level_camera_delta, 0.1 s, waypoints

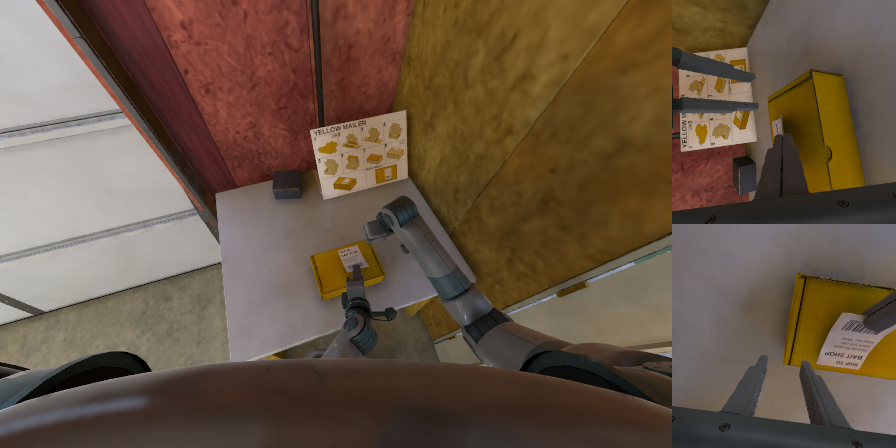R 139 766 430, -9 96 26, -95 0 -31, 46. L 69 779 319, 5 53 85, 18 83 -53, 0. Base. Head 0 57. Camera 893, 0 84 54, 100 0 0

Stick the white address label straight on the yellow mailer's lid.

R460503491505501502500 L501514497500500500499 B500500500 E503497
